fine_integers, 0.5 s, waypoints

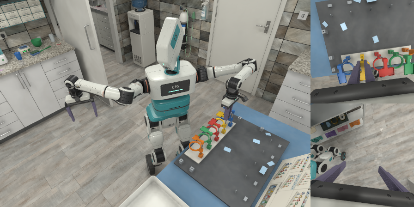R 171 -604 235, 0 0 -100, 0 -100 0, 128. L 389 261 167, 2 1 -100, 50 -87 0, 14. Base. Camera 1174 -387 1079, -75 18 -64, 27 96 -5
17064,-60367,23477,31415,2,-10,12800,38914,26110,16703,-30342,-8054,-363,1446,0,0,0

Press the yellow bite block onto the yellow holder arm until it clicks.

17052,-60372,23468,31417,7,1,12800,38933,26171,16225,-30289,-8034,-299,46,-9,-2,1
